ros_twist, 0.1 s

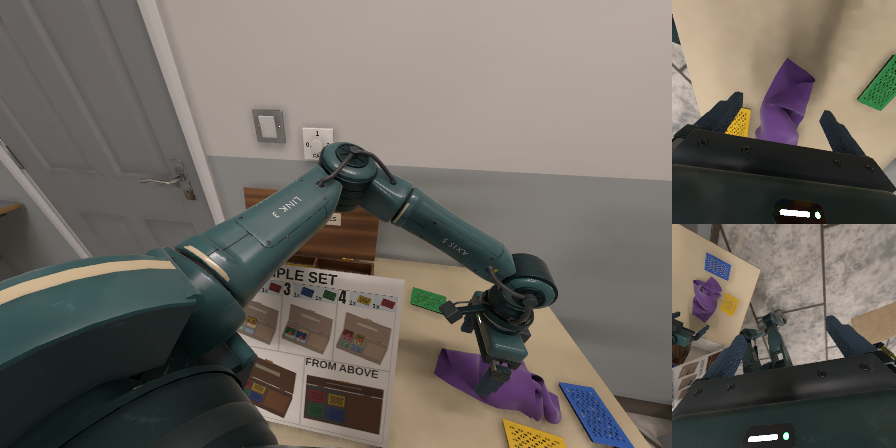R 332 -401 415, 0 0 -100, -34 -94 0, 110. L 444 -3 95, 0 0 -100, 90 43 0, 108. Base. Head 40 33. Camera 98 57 547, 64 54 -55, 64 -77 0

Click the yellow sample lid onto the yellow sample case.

right_twist: {linear: {x: 0.000, y: 0.000, z: 0.000}, angular: {x: 0.00, y: 0.00, z: 0.00}}
right_gripper: {position: 0.110}
left_twist: {linear: {x: -0.086, y: -0.257, z: -0.043}, angular: {x: -0.01, y: -0.02, z: -0.07}}
left_gripper: {position: 0.108}
cmd_vel: {linear: {x: 0.000, y: 0.000}, angular: {z: 0.00}}
head: {pan: 0.00, tilt: 0.00}
